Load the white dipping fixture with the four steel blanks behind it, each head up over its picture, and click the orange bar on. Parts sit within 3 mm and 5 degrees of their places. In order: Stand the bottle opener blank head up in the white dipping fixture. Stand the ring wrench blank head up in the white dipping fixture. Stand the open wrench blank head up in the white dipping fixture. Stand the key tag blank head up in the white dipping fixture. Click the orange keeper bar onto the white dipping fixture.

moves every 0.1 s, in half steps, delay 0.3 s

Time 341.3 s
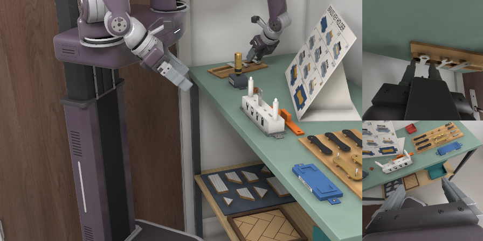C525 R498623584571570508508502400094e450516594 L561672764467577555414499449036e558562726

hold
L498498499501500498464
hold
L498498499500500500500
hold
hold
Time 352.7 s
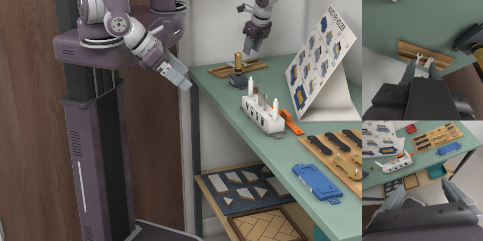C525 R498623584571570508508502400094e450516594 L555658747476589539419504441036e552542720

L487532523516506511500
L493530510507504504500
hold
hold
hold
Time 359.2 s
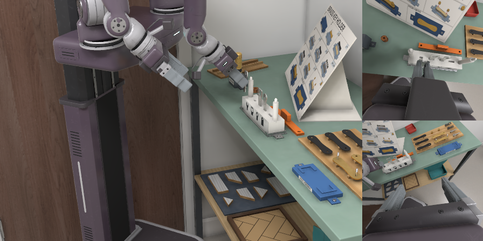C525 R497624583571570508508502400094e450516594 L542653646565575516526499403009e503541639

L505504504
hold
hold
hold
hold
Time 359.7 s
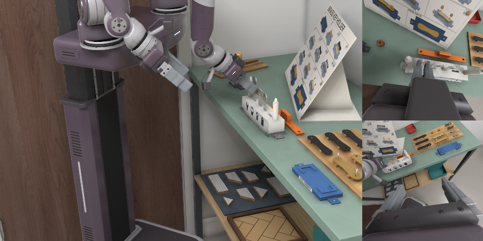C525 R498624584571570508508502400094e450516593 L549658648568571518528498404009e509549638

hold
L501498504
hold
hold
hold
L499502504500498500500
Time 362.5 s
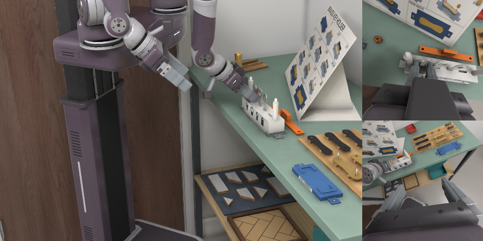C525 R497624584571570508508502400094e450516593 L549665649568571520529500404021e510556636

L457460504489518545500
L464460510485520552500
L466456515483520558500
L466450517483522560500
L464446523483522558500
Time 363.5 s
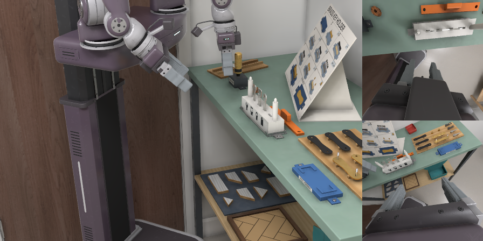C525 R498624584571570508509502400094e450516593 L528643653501600490500490400040e514519672

L486492613508536531500
L492502616514534525500
L498508616516534517500
L504514618517534513500
L510520615518534511500
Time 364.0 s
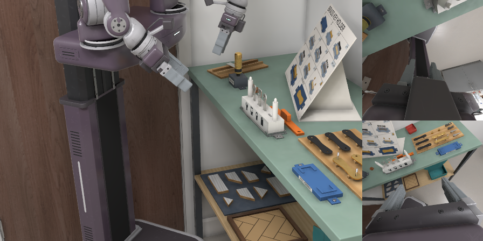C525 R498624584571570508509502400094e450516593 L522636679460592495473483405040e523518690

L519526614517534507500
L527530610515534504500
L532534605516534503500
L535538604515534500500
L538542600513536499500
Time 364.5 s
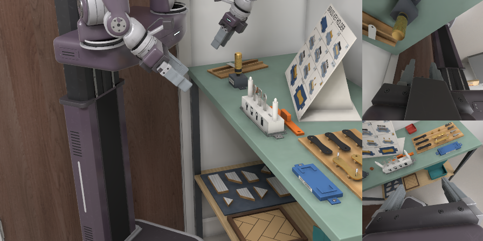C525 R498624584571570508509502400094e450516593 L525641713451584523445491417040e536528702

L539544595512534501500
L539544588512532501500
L531544573510528501500
L524542555509520498500
L515542534505514497500
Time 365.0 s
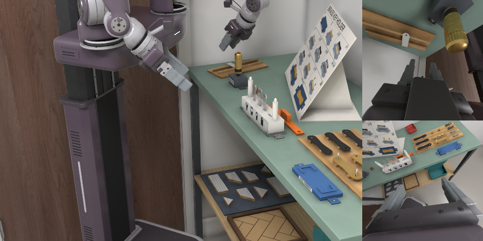C525 R498623584571570508509502400094e450516593 L534651738459580544424497435040e543538710

L507542519502508499500
L502530509
hold
L500500500501502498500
hold
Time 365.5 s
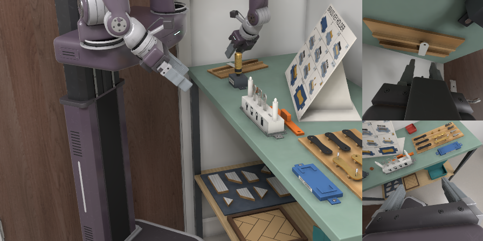C525 R498623584571570508508502400094e450516593 L540664751466576555415499448040e549553717

hold
L500508500
L500518500
L500522500500502500500
L500522500
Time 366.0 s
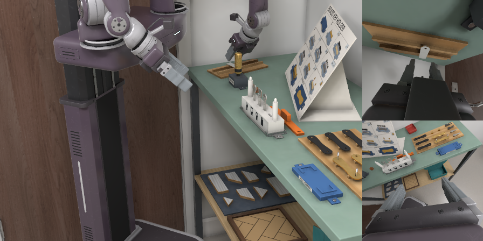C525 R498624584571570508508502400094e450516593 L541665751467577555414500449040e549553717

L498520499
L498516499
L498510499
L500506500
L500502500
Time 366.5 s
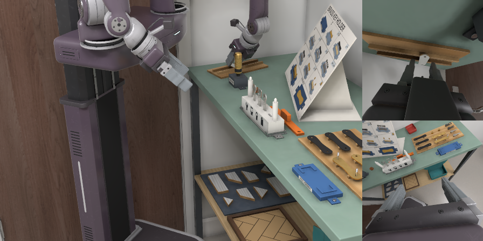C525 R498623584571570508508502400094e450516593 L541671751467576556414500449040e550559717

L498500499
L498500499500500500460
L498498499
hold
hold
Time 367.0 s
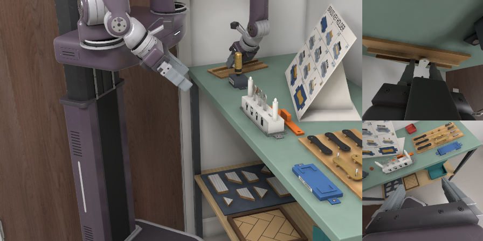C525 R498624584571570508508502400094e450516593 L541673751467576556414500449040e551561717

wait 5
L499498498
hold
hold
L501474496495500494500
L509452490490498491500
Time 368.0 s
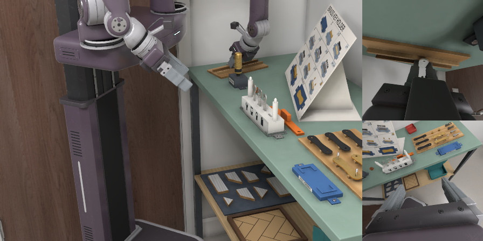C525 R498623584571570508508502400094e450516593 L541673751467576556414500449021e551561717

L519450478480492482500
L530458467470490473500
L539464457464488465500
L544466450459486461500
L545466444456486458500
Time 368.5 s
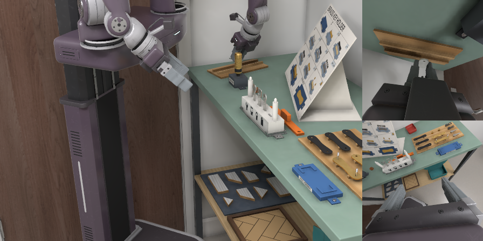C525 R498624584571570508508502400094e450516593 L546663746477587543416504446021e545546718

L544466436456488458500
L538462419458488459500
L532460405459486461500
L524462396462484466500
L516464392464484473500
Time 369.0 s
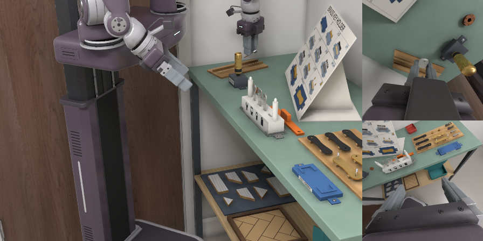C525 R498623584571570508508502400094e450516593 L557654729510599505426511434021e535529721

L510464393469484479500
L506466391473482484500
L499470394479482488500
L495472394482480489500
L493476396486478490500
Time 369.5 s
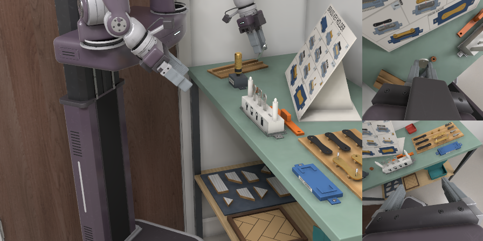C525 R498623584571570508508502400094e450516593 L562645703533593482439507421021e532524714

L490478399490478491500
L485478402495476490500
L481480401495472488500
L476482402495470488500
L474486403498470487500
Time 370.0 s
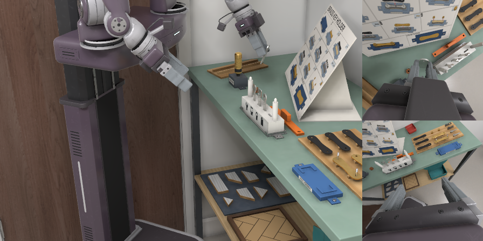C525 R498624584571571507508502400094e450516594 L560638675547586479457502410021e524520693

L473492405498470485500
L470500408496468484500
L470510410496466484500
L472520411497466482500
L480534417497466482500
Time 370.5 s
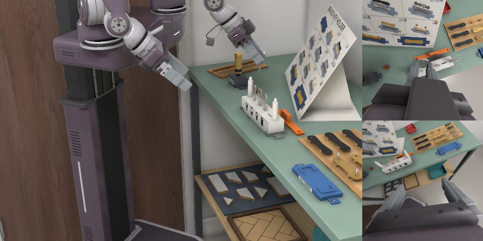C525 R497624584571570507508502400094e450516594 L553634647561579493485502401021e510521666

L492548427498468485500
L503552445499472487500
L513550462499478489500
L523544479498486493500
L531540492499492496500
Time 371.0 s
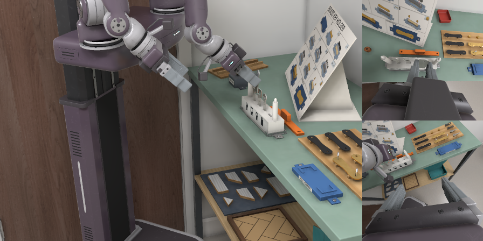C525 R497624583571570508508502400094e450516594 L548645622572567515520501402021e500542638

L535532502499496498500
L535526508499498498500
L523514509
hold
hold
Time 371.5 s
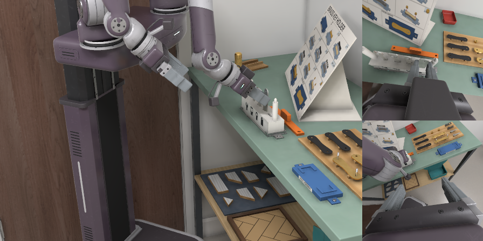C525 R497624584571570508508502400094e450516594 L555655619573565521528500404021e503554633

hold
hold
hold
L501498504
L500498506
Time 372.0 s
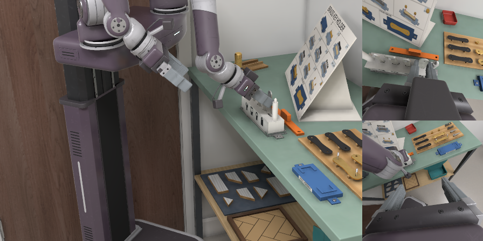C525 R497624583571570508508502400094e450516593 L557656619574564521528499404021e505556633

hold
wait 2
L499500502
L499504502
L499508504
L499508504
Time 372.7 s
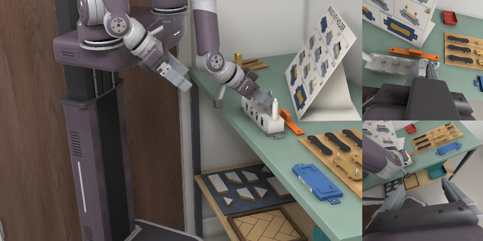C525 R497624583571570508508502400094e450516593 L557657620574564521528499404021e506556633

L499508504
L499506504
L499506502
L499508502
L498510501498500501500
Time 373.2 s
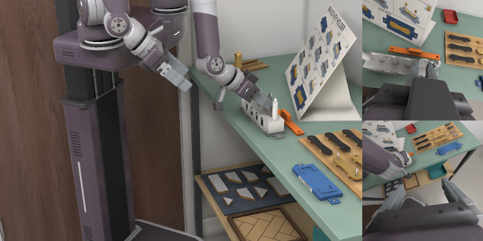C525 R497624584571570508508502400094e450516593 L557659620574564521528499404021e506558632

L497510503
L497510503
L498508501
L498504501
hold
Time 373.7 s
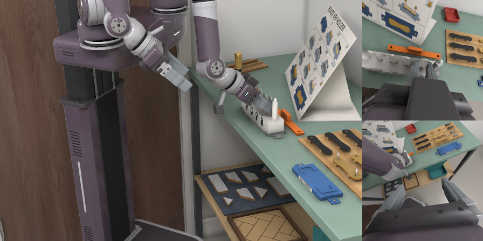C525 R498624584571570508508502400094e450516593 L557662620574564521528499404021e506561632

hold
hold
L498498501500498500510
L498498501500498500507
L498496501
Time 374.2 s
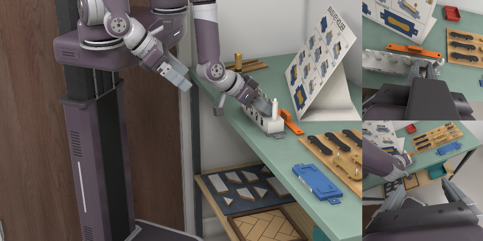C525 R498624584571570508508502400094e450516594 L557663620574564521528499404021e506562632

L484488497499500502500
L468474495499500504540
L468456495497500512500
L480442498496500520500
L503432505496498530500
